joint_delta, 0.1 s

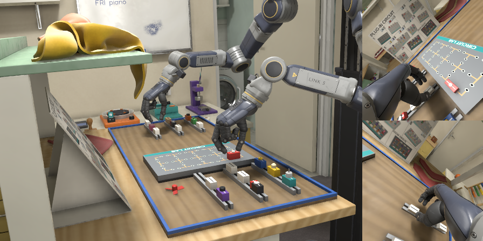R joints 70 50 -83 85 41 -56 15, 546 -338 86, 0 0 -100, 100 0 0, 26, tips 15 26 125, 24 68 126, 6 67 125, -10 40 66, -22 39 59. L joints 66 24 -90 109 14 -72 19, 455 133 89, 0 -1 -100, -97 23 0, 25, tips 15 -27 124, 23 -67 125, 6 -67 126, -10 -40 66, -21 -39 59. Torso joints 639. Base. Camera 881 1039 424, -29 -92 -24, -95 32 -6

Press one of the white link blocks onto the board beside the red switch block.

R500499500499499501500501t500500500i500500500m500500500r500500501l500500500 L453477531494408456609501t500500500i500500500m500500500r500500500l500500500 B500500500
